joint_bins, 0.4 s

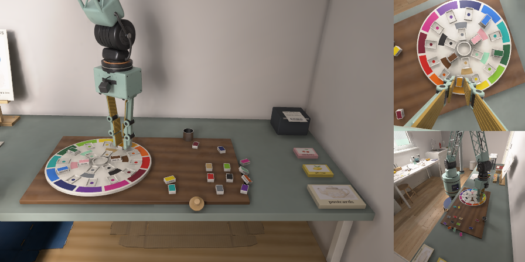R joints -4 33 119 0 29 -6, 683 46 53, 0 0 -100, -17 98 0, 28. Torso joints 51. Base. Camera 68 -699 566, 72 53 -45, 61 -79 5

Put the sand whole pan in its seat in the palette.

128 126 127 128 131 127 38 128 128 128 128
